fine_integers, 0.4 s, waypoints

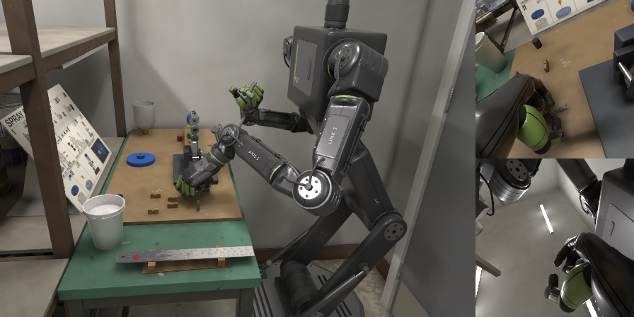R 290 -52 306, 64 30 70, -51 85 10, 5, tips 18 33 106, 18 62 108, 7 44 74, -10 40 66, -21 39 59. L 429 85 10, 3 -18 -98, -98 -22 1, 9, tips 17 -30 106, 18 -64 107, 6 -43 74, -10 -40 66, -21 -39 59. Base. Camera 479 1005 534, -17 -90 -40, -98 17 4
28971,-5234,30573,-1185,7929,5506,484,1750,3295,10623,1811,6160,10817,653,4399,7431,-988,3997,6584,-2101,3888,5939,42900,8536,1023,23538,-18812,1972,857,1716,-3030,10609,1775,-6433,10746,615,-4339,7443,-985,-4022,6639,-2148,-3884,5911,0,0,0

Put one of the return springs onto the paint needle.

28941,-5231,30585,-1191,7914,5504,484,1801,3273,10631,1799,6202,10819,651,4406,7447,-990,3995,6586,-2072,3892,5951,42879,8518,492,23539,-18809,1986,843,1720,-3038,10636,1766,-6425,10735,609,-4357,7494,-988,-4027,6657,-2121,-3881,5884,-1,-9,-1
